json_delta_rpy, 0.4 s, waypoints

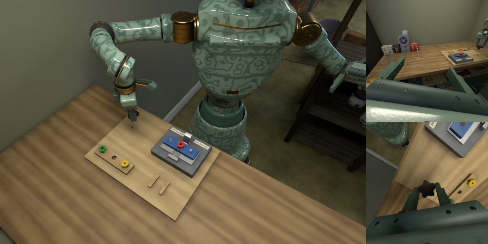R 419 -416 116, 0 0 -100, 97 24 0, 41. L 448 290 258, 70 -69 -17, -71 -66 -25, 110. Base. Camera 971 -220 750, -63 -1 -78, -3 100 0

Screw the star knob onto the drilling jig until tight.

{"right": {"position": {"x": 44.8, "y": 74.5, "z": 4.7}, "rotation": {"roll": -0.1, "pitch": 0.5, "yaw": 35.6}, "grip": 0.29}, "left": {"position": {"x": 0.7, "y": 0.7, "z": -0.5}}, "base": {"forward": 0.0, "left": 0.1, "turn_left": 0.0}}
